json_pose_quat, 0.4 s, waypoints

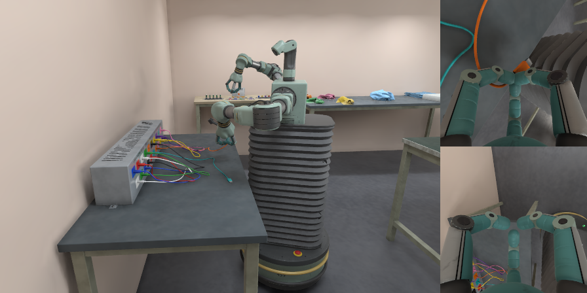R 423 -411 268, 36 -13 -93, -87 31 -38, 13, tips 0 -14 132, 12 7 132, -13 8 133. L 302 255 90, 3 -59 -81, 3 -81 59, 0, tips 0 7 132, 7 -1 132, -6 -1 133. Base. Camera 11 1543 487, 24 -92 -30, -97 -24 -2
{"right": {"position": [0.423, -0.411, 0.268], "rotation": [0.110, -0.565, 0.803, -0.158], "gripper": 0.013, "thumb": [0.000, -0.014, 0.132], "index": [0.012, 0.007, 0.132], "middle": [-0.013, 0.008, 0.133]}, "left": {"position": [0.302, 0.255, 0.090], "rotation": [0.308, 0.951, 0.020, 0.009], "gripper": 0.000, "thumb": [0.000, 0.007, 0.132], "index": [0.007, -0.001, 0.132], "middle": [-0.006, -0.001, 0.133]}, "base": [0.000, 0.000, 0.000]}

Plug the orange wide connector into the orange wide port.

{"right": {"thumb": [0.000, -0.015, 0.132], "middle": [-0.012, 0.008, 0.133]}, "left": {"position": [0.302, 0.254, 0.088], "rotation": [0.308, 0.951, 0.019, 0.010], "gripper": 0.019, "thumb": [0.000, -0.010, 0.117], "index": [-0.016, 0.010, 0.108], "middle": [0.019, 0.011, 0.106]}}
